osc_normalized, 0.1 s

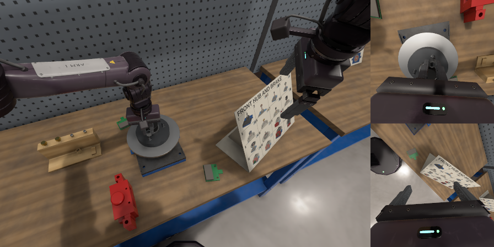R 444 -235 454, 29 0 -96, 94 -19 28, 110. L 543 146 169, 1 1 -100, -16 99 0, 18. Base. Head 0 50. Camera 133 -1 716, 63 0 -77, 0 -100 0

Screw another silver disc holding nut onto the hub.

[0.000, 0.000, 0.000, 0.000, 0.000, 0.000, -1.00, -0.006, 0.000, -0.018, -0.014, 0.015, 0.000, 1.00, 0.000, 0.000, 0.000, 0.000, 0.000]
